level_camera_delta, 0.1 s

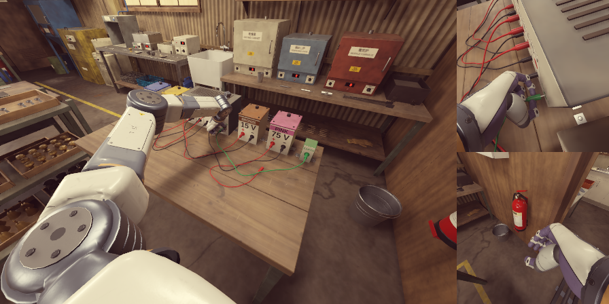R 522 245 107, 4 86 50, 100 0 -9, 22, tips 15 29 124, 21 65 126, 4 65 125, -12 66 122, -28 68 109. L -35 514 749, 40 89 23, 86 -29 -42, 1, tips 16 -35 105, 23 -57 109, 7 -45 63, -10 -43 56, -22 -42 51. Base. Head 39 41. Camera 548, 0 66 75, 100 0 0

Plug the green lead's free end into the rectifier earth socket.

R501500500500500500499t500500500i500500500m500500500r500500500l500500500 L502500500500500500499t504487493i498515490m500500500r500501500l501501500 B500500500
